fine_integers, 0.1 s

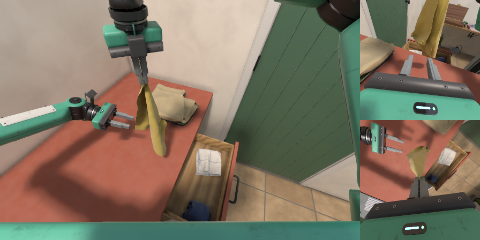R 469 99 1233, 3 2 -100, 33 -94 -1, 2. L 524 211 993, -13 -96 -24, -99 14 0, 35. Base. Head 0 48. Camera 134 2 1444, 67 0 -75, 0 -100 0
46930,9937,123301,-30848,-5314,-525,176,52415,21115,99303,12727,-14558,9914,3503,0,0,0,-15,8387

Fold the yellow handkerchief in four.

46919,9928,123312,-30851,-5298,-530,3,51951,19198,101433,13275,-14328,10294,3203,-2,-9,2,-27,8387
